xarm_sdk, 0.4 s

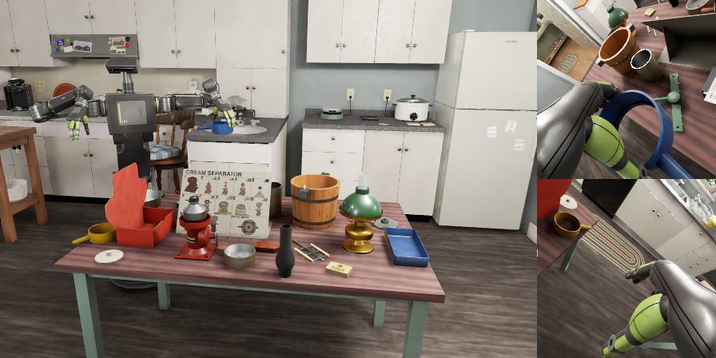R 488 -282 369, 0 0 -100, 87 -49 0, 96, tips 15 -12 123, 24 105 125, 6 107 125, -10 41 66, -21 39 60. L 612 405 398, -1 0 -100, -89 -45 0, 96, tips 16 19 120, 22 -110 122, 4 -109 125, -12 -105 123, -28 -103 103. Base. Camera 2628 -204 748, -88 38 -30, 40 92 1
right.set_servo_cartesian([488.0, -281.9, 369.2, -179.9, -0.2, 60.6])
right.set_gripper_position(850)
right.move_thumb(14.9, -11.8, 123.1)
right.move_index(24.1, 104.7, 124.7)
right.move_middle(6.1, 106.6, 125.4)
right.move_ring(-9.7, 40.6, 66.2)
right.move_little(-21.5, 38.9, 59.8)
left.set_servo_cartesian([611.7, 405.2, 398.0, 179.8, 0.3, -63.4])
left.set_gripper_position(850)
left.move_thumb(15.9, 18.9, 119.8)
left.move_index(21.5, -109.9, 121.6)
left.move_middle(4.4, -108.8, 125.1)
left.move_ring(-11.8, -105.3, 122.6)
left.move_little(-28.4, -102.8, 103.2)
base.move(0.0, 0.0, 0.0)

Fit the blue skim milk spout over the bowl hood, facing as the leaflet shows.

right.set_servo_cartesian([487.9, -276.9, 370.6, -180.1, 0.1, 60.6])
right.move_thumb(14.8, -11.2, 123.0)
right.move_index(24.1, 105.5, 124.6)
right.move_middle(6.0, 106.8, 125.4)
right.move_ring(-9.7, 40.4, 65.5)
right.move_little(-21.0, 39.3, 59.1)
left.set_servo_cartesian([611.7, 410.3, 396.5, 179.6, -0.1, -63.4])
left.move_thumb(12.7, 4.9, 122.9)
left.move_index(20.3, -92.0, 126.4)
left.move_middle(4.8, -96.7, 126.8)
left.move_ring(-11.8, -98.4, 123.5)
left.move_little(-28.4, -102.5, 103.5)
base.move(13.7, -21.3, 0.8)
